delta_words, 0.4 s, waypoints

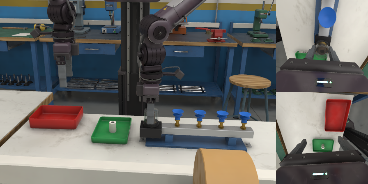R -232 275 914, 0 100 0, -7 0 100, 110. L 45 388 861, 0 100 0, -4 0 -100, 44. Base. Camera 475, 0 33 94, 100 -1 0

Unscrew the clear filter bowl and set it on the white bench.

R right 0 tipaway 0 L right 2 down 1 away 1 ccw 51 close 11 B500500500
